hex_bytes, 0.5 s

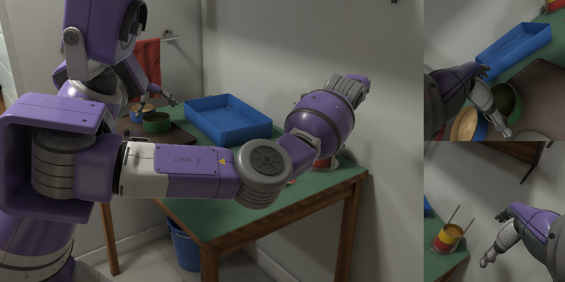R 341 396 1013, 27 82 50, 39 -57 72, 96, tips 15 -12 123, 21 106 124, 4 106 125, -13 107 122. L -228 596 1534, 11 99 5, -89 12 -45, 96, tips 17 30 115, 24 -130 110, 4 -121 123, -14 -118 117. Base. Camera 1461, -1 43 90, 100 2 0

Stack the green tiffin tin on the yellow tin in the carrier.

8008008008008008000008008008008008008008008008008008008007ED83A9FE800800800000800800800800800800800800800800800800800800800
